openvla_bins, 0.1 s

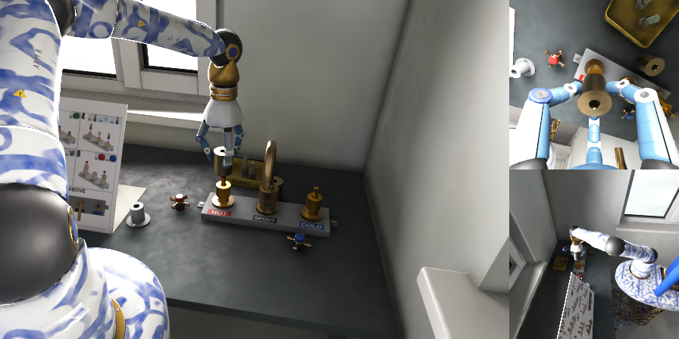R -76 -30 823, -6 86 51, 98 15 -15, 40, tips 0 -28 146, 25 14 146, -24 14 146. Base. Camera 564, 6 -85 -52

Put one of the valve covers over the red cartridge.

128 128 128 127 127 128 45 128 128 128 128 128 128 128 128 128 128 128 128
